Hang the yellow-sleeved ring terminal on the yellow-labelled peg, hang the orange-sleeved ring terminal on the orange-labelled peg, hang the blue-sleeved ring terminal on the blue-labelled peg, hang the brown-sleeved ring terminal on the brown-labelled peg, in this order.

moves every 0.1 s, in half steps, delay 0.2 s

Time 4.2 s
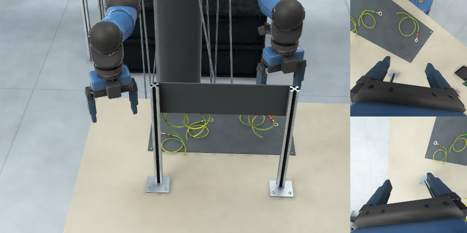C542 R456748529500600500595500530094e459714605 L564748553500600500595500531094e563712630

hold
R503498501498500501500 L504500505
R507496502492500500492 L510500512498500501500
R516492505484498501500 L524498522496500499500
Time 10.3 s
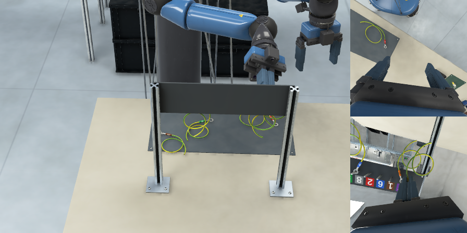C542 R551727521494517402592540502005e483713617 L594748582503600494595499530094e565717656

hold
hold
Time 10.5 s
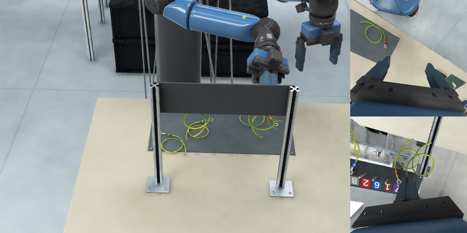C542 R553727519495517402592540502005e485713615 L594748582503600494595499530094e565717656

hold
R501500496
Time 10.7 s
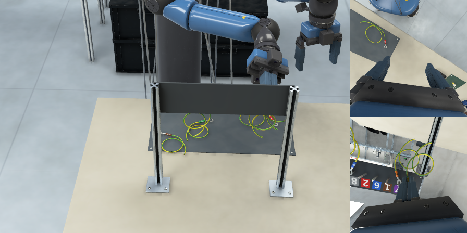C542 R552727519495517402592540502005e486713615 L594748582503600494595499530094e565717656

R501500489
R499500484
R498502482
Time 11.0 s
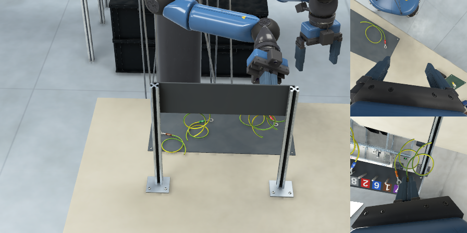C542 R553727519495517402592540502005e486713615 L594748582503600494595499530094e565717656

R498502480
R498502482
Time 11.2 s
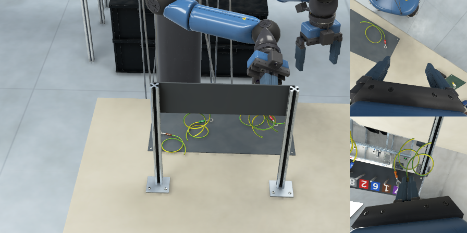C542 R553728517495517402592540502005e486712614 L594748582503600494595500530094e565717656

R500502487
R500502492
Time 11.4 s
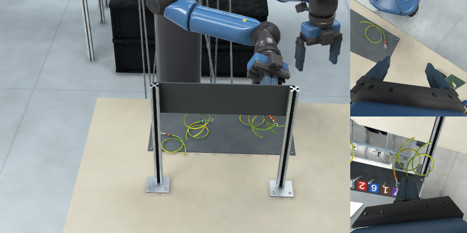C542 R552728514495517402592540502005e487712613 L594748582503600494595499530094e565717656

hold
hold
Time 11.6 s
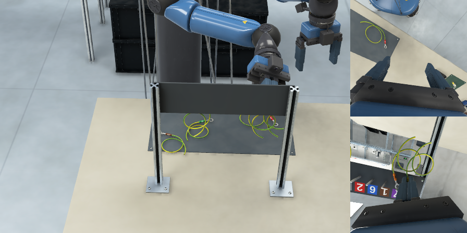C542 R552728513495517402592540502005e487711612 L594748582503600494595499530094e565717656

hold
R500500500500500500510
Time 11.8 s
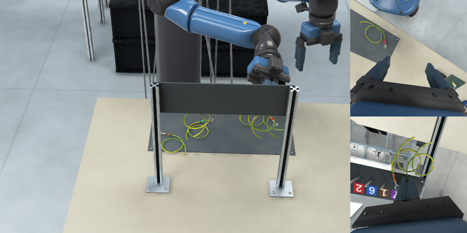C542 R552728512495517402592540502005e488711612 L594748582503600494595499530094e565717656

hold
hold
hold
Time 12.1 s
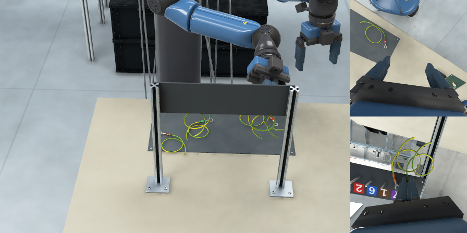C542 R552728512495517402592540502005e488711612 L594748582503600494595499530094e565717656

hold
hold
